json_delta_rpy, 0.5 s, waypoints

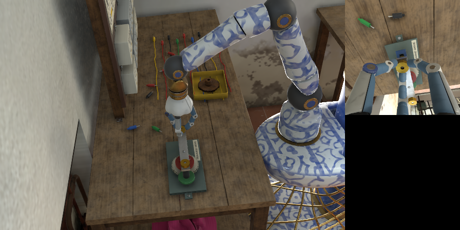R 482 -15 113, 1 -1 -100, -65 76 -1, 25, tips 0 -21 146, 18 10 146, -17 10 146. Base. Camera 605 931 1037, -8 -74 -67, -98 18 -8

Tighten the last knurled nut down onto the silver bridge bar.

{"arm": {"position": {"x": -1.4, "y": 0.0, "z": 0.5}, "rotation": {"roll": 0.7, "pitch": -0.2, "yaw": -69.1}, "grip": 0.06, "thumb": {"thumb_x": 0.0, "thumb_y": 8.6, "thumb_z": -3.5}, "index": {"index_x": -11.5, "index_y": -5.7, "index_z": -5.2}, "middle": {"middle_x": 12.3, "middle_y": -7.9, "middle_z": -6.5}}, "base": {"forward": -0.1, "left": 0.0, "turn_left": 0.0}}
